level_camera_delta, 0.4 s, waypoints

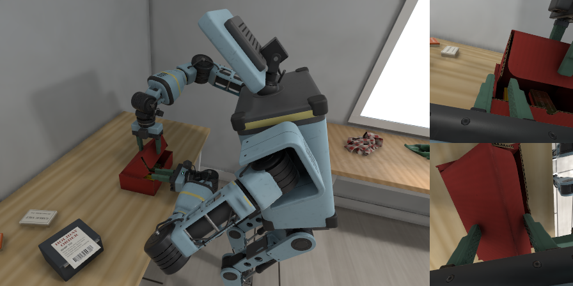R -209 567 785, 5 100 0, 98 -5 -21, 66. L -160 602 675, -98 9 18, 18 1 98, 22. Base. Camera 716, 6 54 84, 99 -11 0

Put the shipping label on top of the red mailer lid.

R502508500501500507490 L517494450476510507503 B500500500
